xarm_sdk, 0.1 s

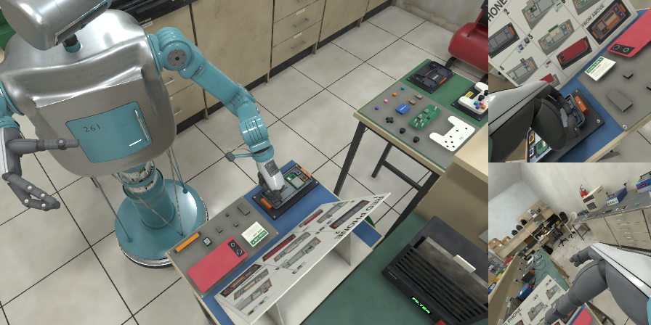R 449 -67 428, 47 85 -23, 84 -51 -19, 96, tips 15 -12 123, 21 106 124, 4 106 125. L 439 374 28, -7 -3 -100, -96 -28 7, 1, tips 17 -35 106, 19 -56 108, 6 -45 63. Base. Camera 907 107 930, -54 22 -81, 40 91 -2
right.set_servo_cartesian([448.7, -66.9, 428.1, -139.6, -72.6, 19.4])
right.set_gripper_position(850)
right.move_thumb(15.0, -12.0, 123.1)
right.move_index(21.2, 105.6, 124.3)
right.move_middle(4.0, 106.3, 125.3)
left.set_servo_cartesian([438.8, 374.3, 28.2, 175.8, -0.4, -73.4])
left.set_gripper_position(7)
left.move_thumb(17.5, -34.7, 106.5)
left.move_index(19.0, -56.3, 107.7)
left.move_middle(6.5, -44.8, 63.1)
base.move(0.0, 0.0, 0.0)

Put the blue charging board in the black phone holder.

right.set_servo_cartesian([448.7, -67.0, 428.1, -139.6, -72.6, 19.4])
left.set_servo_cartesian([438.4, 376.0, 27.6, 175.9, -0.3, -73.3])
left.set_gripper_position(0)
left.move_thumb(17.9, -40.5, 103.8)
left.move_index(19.9, -50.4, 104.7)
left.move_middle(6.5, -44.9, 63.1)
